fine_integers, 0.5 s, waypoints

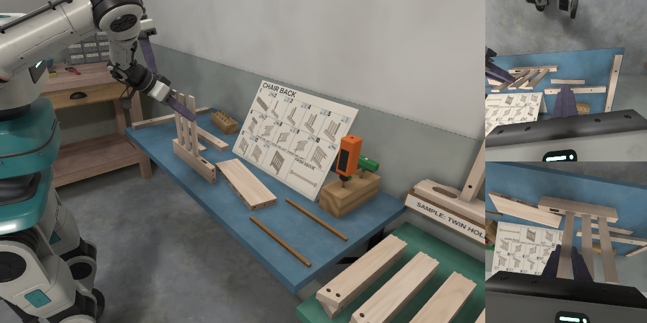R 513 33 209, 68 18 -71, -26 97 -1, 27. L 444 259 312, 16 -3 -99, -33 94 -9, 0. Base. Camera 316 -904 563, 33 81 -49, 93 -38 1
51339,3264,20882,-3138,23416,1179,2664,44434,25862,31152,-5130,29433,-914,0,0,0,0

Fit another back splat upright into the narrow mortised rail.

51339,3264,20282,-3152,23530,1157,0,44396,25778,31056,-5130,29434,-911,66,-3,1,0
